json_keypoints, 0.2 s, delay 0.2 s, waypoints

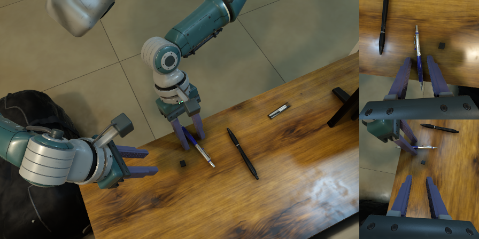R 396 8 95, -6 51 -86, 99 10 -1, 30. L 360 126 14, 42 8 -91, 19 -98 0, 34. Camera 610 6 671, -42 15 -89, 42 91 -4
{"right": {"points": [402.7, -54.1, 197.3, 370.9, 5.1, 94.8, 420.4, 10.2, 94.4]}, "left": {"points": [309.7, 115.9, 123.2, 364.7, 99.1, 14.5, 354.4, 152.0, 14.4]}}

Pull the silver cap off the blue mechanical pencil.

{"right": {"points": [402.2, -54.9, 197.2, 371.6, 4.5, 94.5, 421.2, 9.1, 94.5]}, "left": {"points": [310.7, 115.9, 120.9, 362.2, 115.5, 12.1, 358.3, 135.1, 12.0]}}
